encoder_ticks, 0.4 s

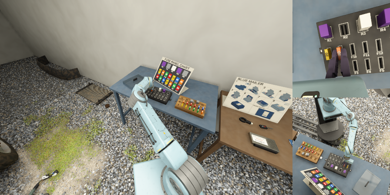R joints -24 77 -62 61 -115 -46 31, 812 -60 69, 43 -37 -82, -66 -75 0, 7. Torso joints 539. Base. Head -12 43. Camera 21 168 713, 72 -15 -68, -20 -98 0
1770,2924,1343,2738,742,1522,2398,7,539,0,0,2048,1917,2536

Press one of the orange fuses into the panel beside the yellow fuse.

1775,2946,1348,2730,747,1536,2397,0,539,0,0,2048,1919,2536
